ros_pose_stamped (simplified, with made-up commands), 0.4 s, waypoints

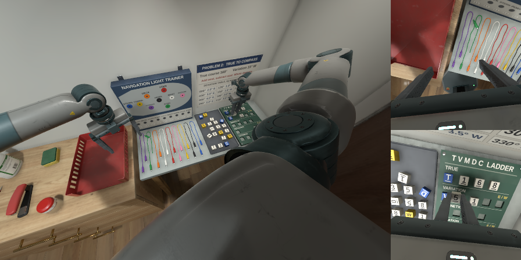R 399 -697 63, 0 0 -100, -39 -92 0, 25. L 559 -21 222, 0 0 -100, 0 -100 0, 128. Base. Camera 109 -53 751, 43 -39 -81, -67 -74 0
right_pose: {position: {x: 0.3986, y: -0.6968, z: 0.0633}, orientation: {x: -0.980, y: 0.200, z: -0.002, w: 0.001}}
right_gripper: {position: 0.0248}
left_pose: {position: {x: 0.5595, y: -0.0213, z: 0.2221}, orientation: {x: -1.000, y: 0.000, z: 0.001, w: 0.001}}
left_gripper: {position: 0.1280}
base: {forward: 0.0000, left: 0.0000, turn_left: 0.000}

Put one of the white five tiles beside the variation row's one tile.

right_pose: {position: {x: 0.3432, y: -0.7846, z: 0.0565}, orientation: {x: -0.978, y: 0.210, z: -0.001, w: 0.000}}
right_gripper: {position: 0.0000}
left_pose: {position: {x: 0.5593, y: -0.0216, z: 0.2222}, orientation: {x: -1.000, y: 0.000, z: 0.000, w: 0.001}}
base: {forward: 0.0001, left: 0.0001, turn_left: 0.000}
